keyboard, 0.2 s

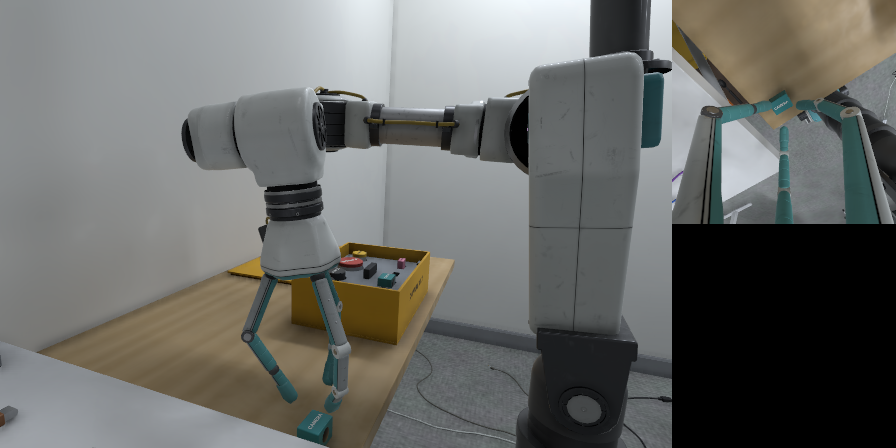R -16 274 424, 12 99 1, 99 -12 5, 44, tips 0 -28 199, 24 14 200, -25 14 200. Base. Camera 343, 0 19 98, 100 -2 0

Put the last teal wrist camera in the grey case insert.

> f4
